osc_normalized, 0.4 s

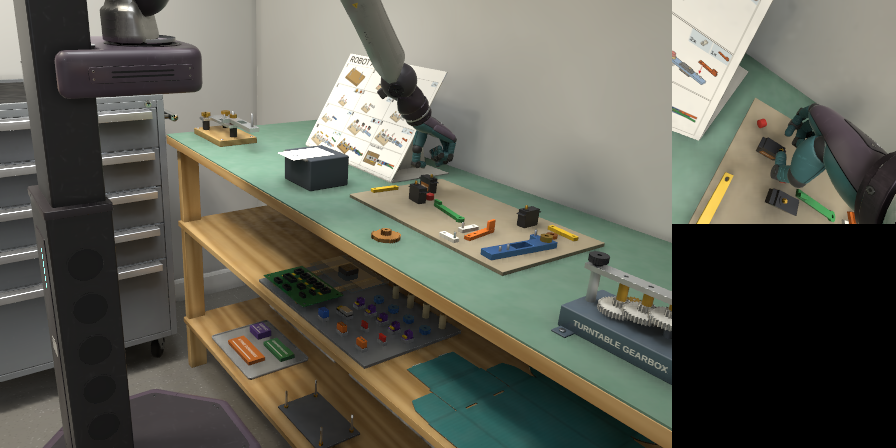R 658 -170 913, 0 0 -100, 99 -12 0, 15, tips 17 26 107, 17 68 108, 7 43 74, -10 40 66, -21 39 60. Base. Camera -306 -1202 1301, 53 77 -36, 83 -55 4

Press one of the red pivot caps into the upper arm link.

[0.003, -0.010, -0.176, 0.000, 0.000, 0.000, 0.69, 0.000, 0.000, 0.000, 0.000, 0.000, 0.000, 0.000, 0.000, 0.000, 0.000, 0.000, 0.000, 0.000, 0.000, 0.000, 0.000, 0.000, 0.000]
